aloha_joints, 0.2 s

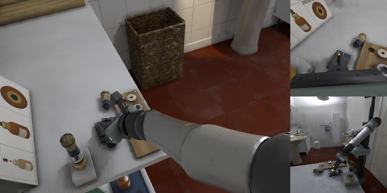R joints -100 58 -56 114 -16 -22 -112, 455 483 50, 71 42 -57, 51 -86 0, 7. Torso joints 505. Camera -20 505 636, 65 -22 -73, -39 -92 -6
[-1.738, 1.017, -0.982, 1.985, -0.287, -0.383, -1.960, 0.06, 0.505]

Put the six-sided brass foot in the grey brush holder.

[-1.740, 1.026, -0.982, 1.987, -0.280, -0.389, -1.959, 0.00, 0.505]
